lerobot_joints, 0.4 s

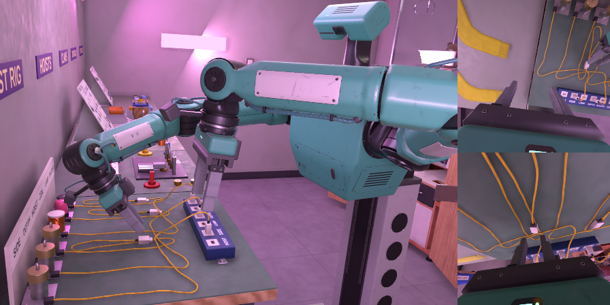R joints 86 0 -96 39 -62 106 -129, 654 10 54, -56 10 -82, -17 -99 0, 28. L joints 120 51 -109 106 -78 82 -133, 585 262 219, 15 -2 -99, -11 -99 1, 70. Torso joints 589. Base. Camera 812 877 480, -39 -88 -26, -92 39 6
{"right_j1.pos": 86.1, "right_j2.pos": -0.1, "right_j3.pos": -95.5, "right_j4.pos": 39.2, "right_j5.pos": -61.9, "right_j6.pos": 105.7, "right_j7.pos": -128.6, "right_grip.pos": 26, "left_j1.pos": 119.9, "left_j2.pos": 50.5, "left_j3.pos": -109.3, "left_j4.pos": 106.3, "left_j5.pos": -77.5, "left_j6.pos": 82.5, "left_j7.pos": -133.4, "left_grip.pos": 64, "t1.pos": 589.2, "forward.pos": 0.0, "left.pos": 0.0, "turn_left.pos": 0.0}

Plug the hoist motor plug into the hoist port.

{"right_j1.pos": 86.1, "right_j2.pos": 0.4, "right_j3.pos": -95.5, "right_j4.pos": 39.7, "right_j5.pos": -61.9, "right_j6.pos": 105.7, "right_j7.pos": -128.5, "right_grip.pos": 26, "left_j1.pos": 119.8, "left_j2.pos": 50.4, "left_j3.pos": -109.3, "left_j4.pos": 106.4, "left_j5.pos": -77.5, "left_j6.pos": 82.4, "left_j7.pos": -133.1, "left_grip.pos": 64, "t1.pos": 589.2, "forward.pos": -0.1, "left.pos": 0.1, "turn_left.pos": 0.0}
